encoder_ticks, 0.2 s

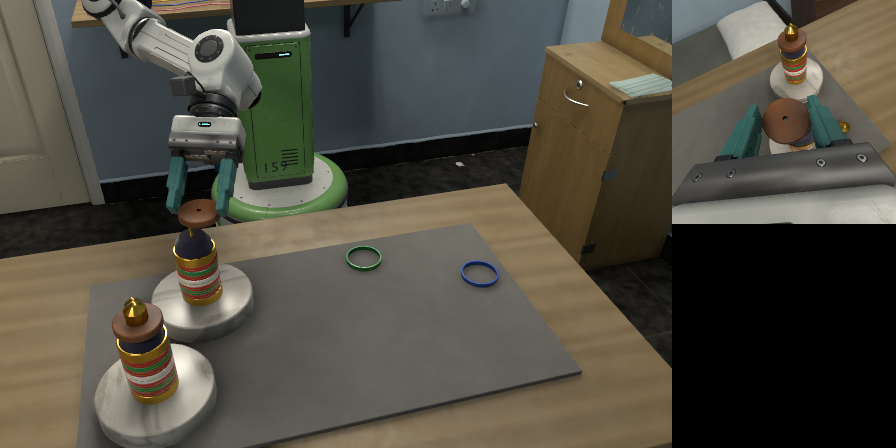R joints 104 59 -132 128 -13 -59 -104, 751 -198 197, 78 -25 -58, -30 -95 0, 56. Torso joints 539. Base. Camera 1478 -162 669, -79 17 -58, 21 98 -1
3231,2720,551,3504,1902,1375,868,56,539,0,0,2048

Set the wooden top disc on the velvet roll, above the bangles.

3247,2730,553,3494,1907,1396,873,46,538,0,0,2048
